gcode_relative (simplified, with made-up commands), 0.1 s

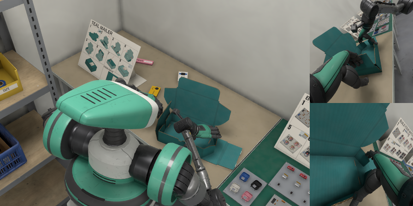R 467 -179 63, 9 -2 -100, 78 -62 8, 96, tips 14 -35 106, 21 128 109, 4 129 110, -12 129 106, -30 123 86. L 453 71 125, -1 -28 -96, -29 92 -27, 48, tips 15 -16 124, 21 -79 125, 4 -78 125, -13 -79 122, -28 -81 109. Base. Camera -517 -415 1269, 64 31 -70, 44 -90 0

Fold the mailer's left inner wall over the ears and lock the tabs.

T1 G91 G1 X-1.3 Y-0.1 Z-1.2
T2 G91 G1 X0.0 Y0.0 Z0.0 A0.0 B0.0 C0.0 S48.4
